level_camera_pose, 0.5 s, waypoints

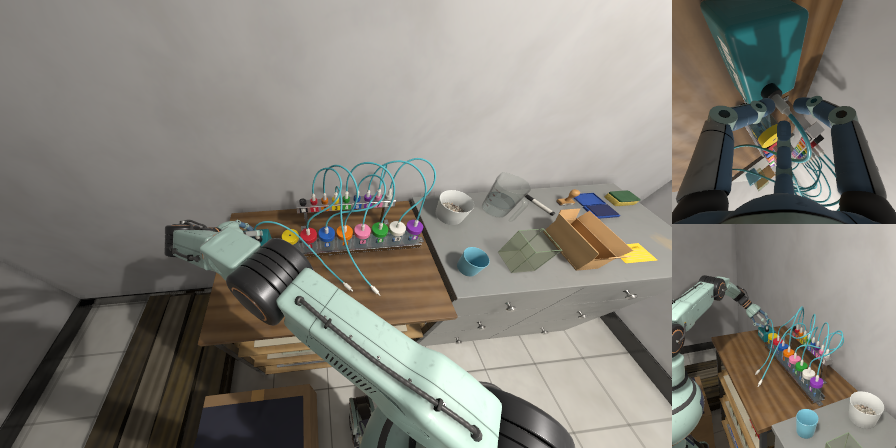R -286 640 490, 36 71 61, 34 -71 62, 25, tips 0 -20 146, 18 10 147, -17 10 146. Base. Head -6 50. Camera 1552, 0 77 64, 100 0 0
R428660372536571561534429562025t500500500i500500500m500500500 B500500500 E500500

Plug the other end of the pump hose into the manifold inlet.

R427658370536571561534429562027t500499500m498501500
